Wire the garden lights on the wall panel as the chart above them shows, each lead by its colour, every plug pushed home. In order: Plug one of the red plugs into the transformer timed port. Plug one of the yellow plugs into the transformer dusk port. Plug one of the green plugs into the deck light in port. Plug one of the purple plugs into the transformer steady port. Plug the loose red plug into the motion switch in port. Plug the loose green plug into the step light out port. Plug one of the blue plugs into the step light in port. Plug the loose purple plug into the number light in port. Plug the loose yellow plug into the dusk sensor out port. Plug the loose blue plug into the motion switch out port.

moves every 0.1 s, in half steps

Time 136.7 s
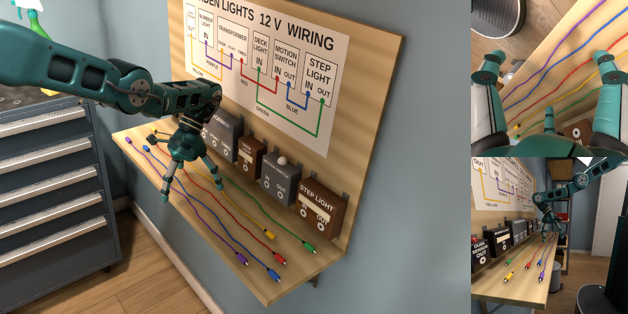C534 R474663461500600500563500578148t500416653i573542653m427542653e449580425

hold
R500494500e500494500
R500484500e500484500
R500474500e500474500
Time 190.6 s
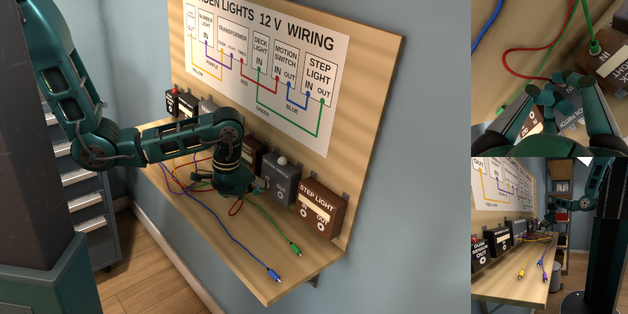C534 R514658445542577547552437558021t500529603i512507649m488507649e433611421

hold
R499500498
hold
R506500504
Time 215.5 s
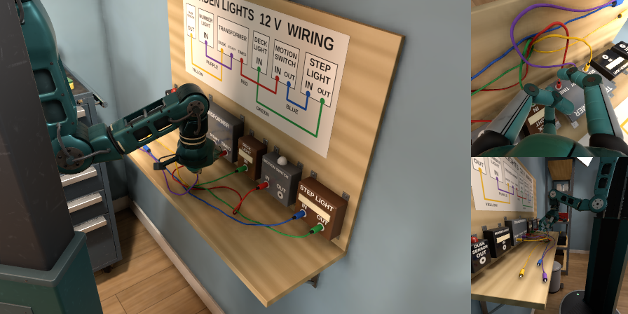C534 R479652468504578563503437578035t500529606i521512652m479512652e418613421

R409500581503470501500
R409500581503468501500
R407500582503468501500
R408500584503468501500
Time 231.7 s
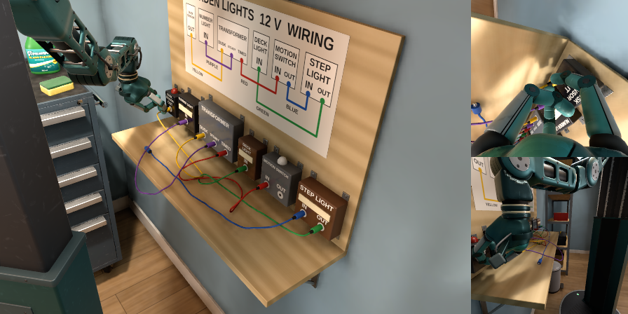C534 R441658550557578526570437534020t500528603i510506647m486508649e418591477

R515498517t500501501
R511498513t500501502
R507498510
R504498507
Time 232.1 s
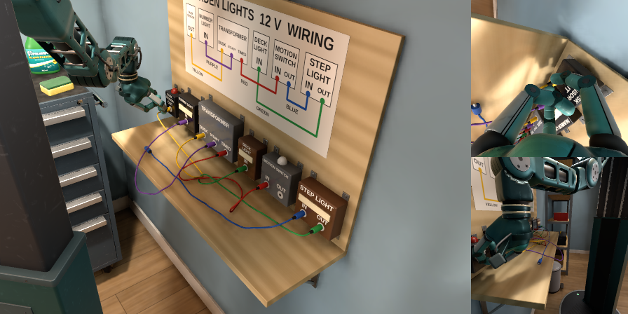C534 R441658550557578527570437533021t500529605i510506647m486508649e417592476

R504498507
hold
hold
R506496508
R507496510
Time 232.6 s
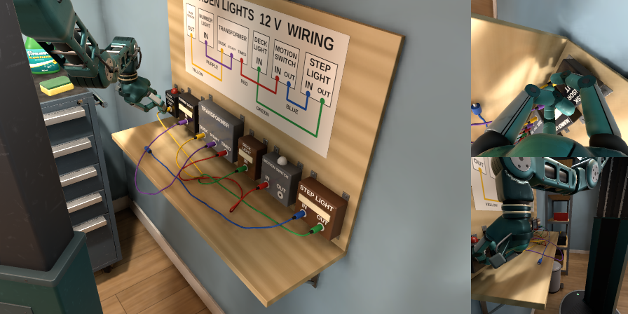C534 R441658550557578527570437533021t500530605i510506647m486508649e417592475

R513496513
R518496518
R516496519
R515498521
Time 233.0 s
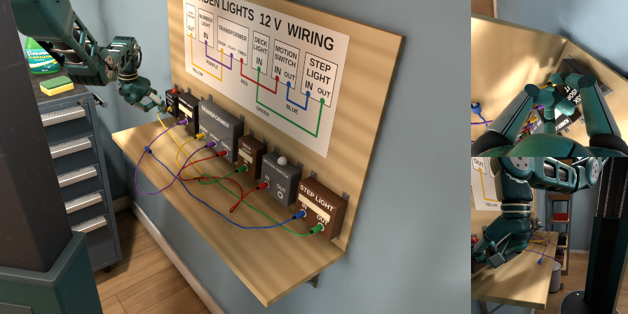C534 R441658550557578526570437533021t500529606i510506647m486508649e418591477

R514500520
R514502520
hold
R517500516
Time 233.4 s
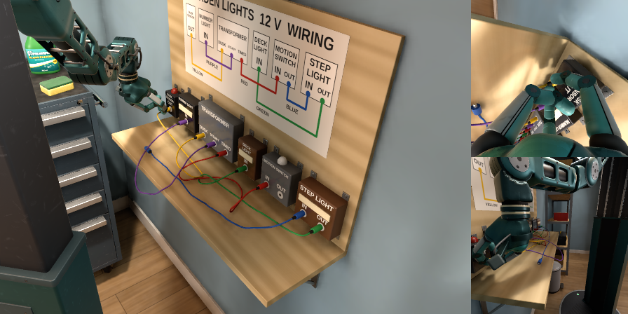C534 R441658550557578526570437533021t500530605i510506647m486508649e417591477

hold
R518498513
R520496513
R518496513
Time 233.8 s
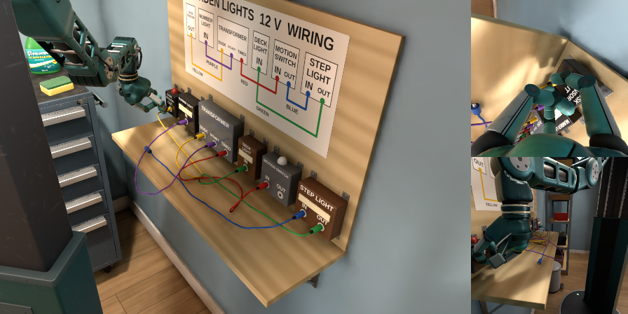C534 R442658550557578527570437533021t500530605i510506647m486508649e418592476

R517496516
R515498517
R513498516
R508498512
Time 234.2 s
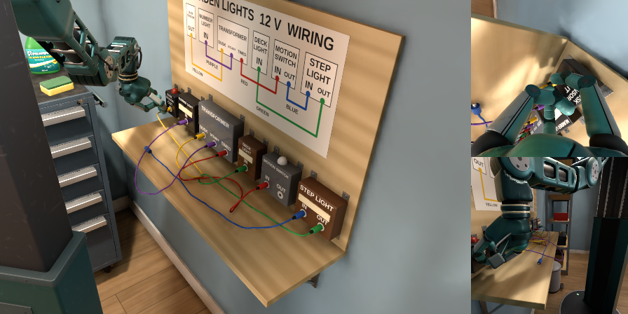C534 R442658550557578527570437533021t500529606i510506647m486508649e418591476

R506498508
R504500507
hold
R504498507
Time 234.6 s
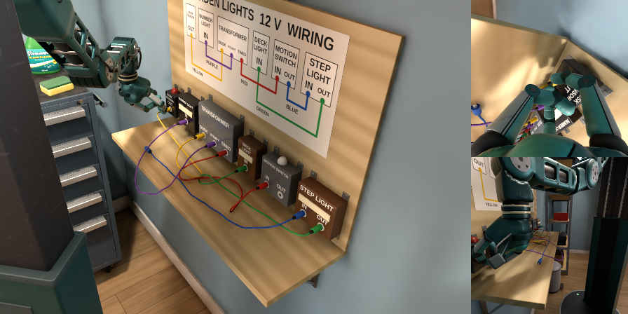C534 R441658550557577527570437533021t500530605i510506647m487508649e417592475

hold
hold
R496498502
R488498495
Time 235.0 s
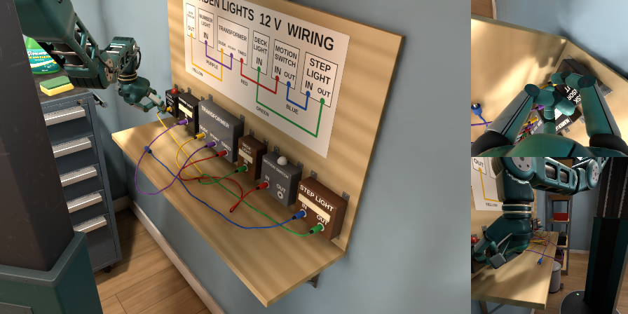C534 R441658550557577527570436533021t500529606i510506648m487508649e417593475

R484500490t500500501
R479500486t500499498
hold
hold
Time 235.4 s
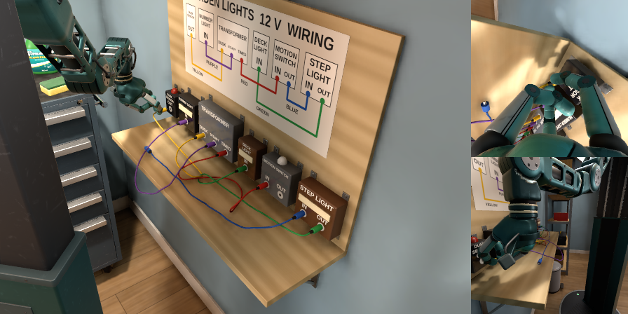C534 R438658548557577528570436533020t500529604i509505647m486508650e415595472

R499502498
hold
hold
R501500502500502500500
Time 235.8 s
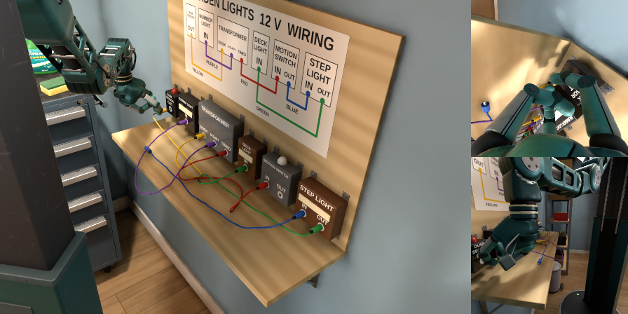C534 R438658548557577528570436533020t500528603i509505647m486508650e415595472

R501500506499508498500
R504500509499514498500
R509500513500512500500
R515502513
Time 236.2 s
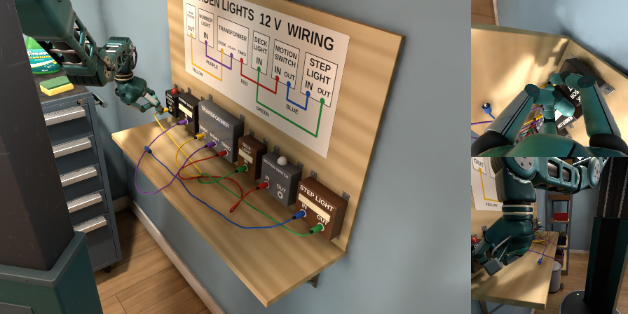C534 R439658550560577523572436528020t500528604i509505647m486508650e415592476

R517500516
R518498518
R521496519
R524496521
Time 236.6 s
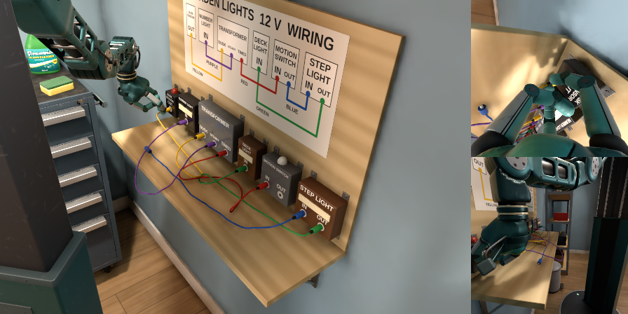C534 R441658551559577522572437528020t500528604i508505646m486508650e417588479

hold
Rt500501501
R513500512t500501502
R506498508t500501502
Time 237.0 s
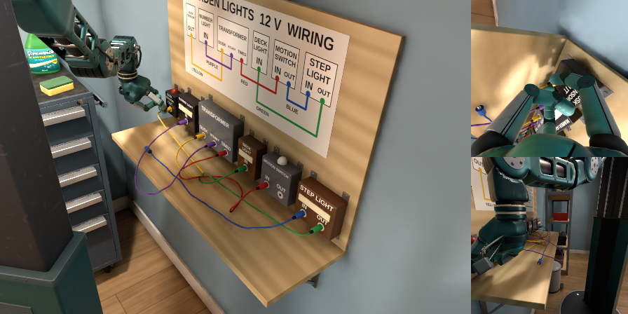C534 R442658551560577522572437528021t500529605i509505647m486508649e417588480

R503500505
R499500503
hold
hold
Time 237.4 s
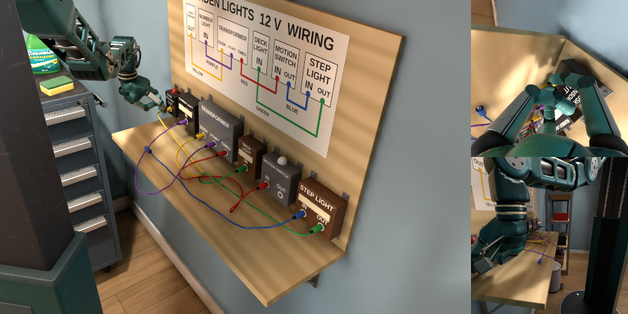C534 R441658551560577522572436527021t500530606i509505647m486508649e417589479

Rt500499498i506504500m499501498
Rt500499499i507504499m493504499
Rm493504499
Rt500500501i507504499m493504499
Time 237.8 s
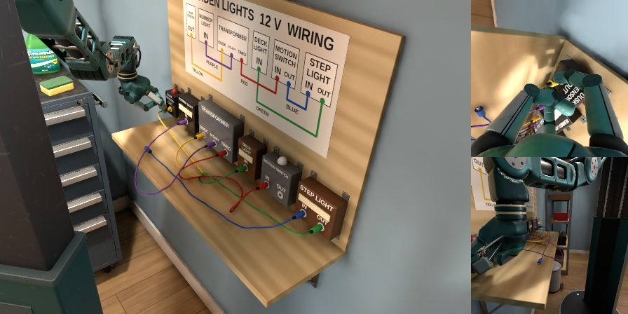C534 R441658552560577523572436528029t500529605i515508646m481511648e417589479

Ri509505501m492504500
Rt500501502i507504504m497501503
Ri501501504m502499503
Ri497499503m505497502
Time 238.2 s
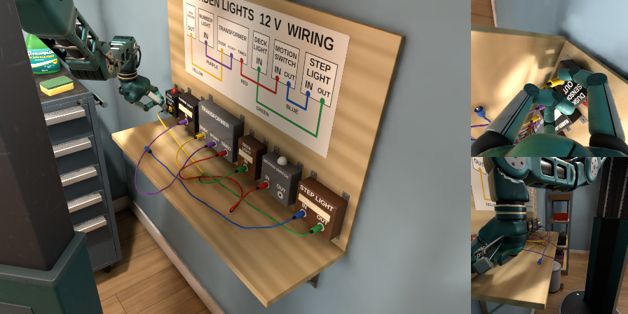C534 R441658552560577523572436528037t500530607i521512649m478513650e417589479

Ri498499502m503498502
Ri500500503
hold
hold
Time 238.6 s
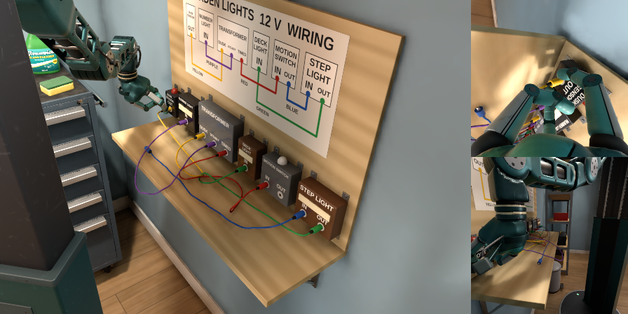C534 R441658552560577523572436528035t500530607i521512652m480512652e417589479

R493480490500498500500
R487464478500492500500
R491470455500476500500
R502482436500458500500
